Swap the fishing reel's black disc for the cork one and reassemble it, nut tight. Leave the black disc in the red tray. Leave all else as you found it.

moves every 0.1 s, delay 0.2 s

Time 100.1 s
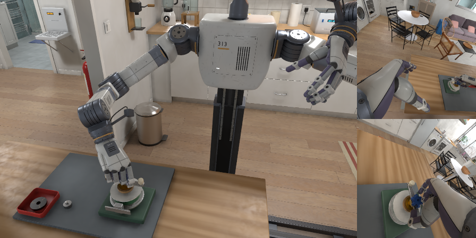C532 R458646392502600498560498420029t516516607i516578607m507543574r490540566l479539560e435615490 L578570403426567506492482598096t515512623i521394624m504394625r487393622l472396602e670591438

Rt501507499i501493500
Rt501512500i501488501
Ri501488501
Rt501508500i502488500
Rt500498500i500499499
Rt500499498i501496496m500500499r500500498l500500499
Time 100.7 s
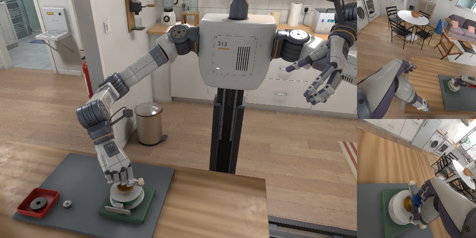C532 R458646392502600499561498421015t517525607i517568608m507543574r490540566l479539560e435615489 L578570403426567507492482598096t515512623i521394624m504394625r487393622l472396602e670591438

Rt500504497i501492494m500500497r500500497l501500497
Ri501492496
Rt501509497i501490497m500500497r500500497l501501497
R499499500500504500500t502509497i502489496m500500497r500500497l501500497
R499500500500509500500t502507497i502490497m500500497
